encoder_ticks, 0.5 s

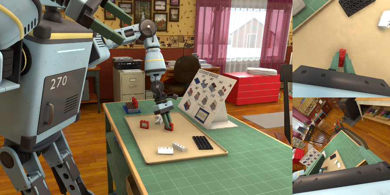R joints 91 59 -27 125 81 -87 -122, 457 -255 511, 74 40 -54, 20 -90 -39, 110. L joints -47 142 2 111 -16 -12 -46, 442 362 31, 38 -18 -91, -42 -91 0, 15. Torso joints 480. Base. Camera 692 -797 501, -30 92 -26, 95 31 0
3088,2721,1740,3475,2970,1055,661,110,1515,3659,2072,3313,1872,1912,1529,15,480,0,0,2048

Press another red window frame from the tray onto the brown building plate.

3088,2721,1740,3475,2970,1055,661,110,1694,3713,1964,3434,1979,1891,1597,0,480,0,0,2048
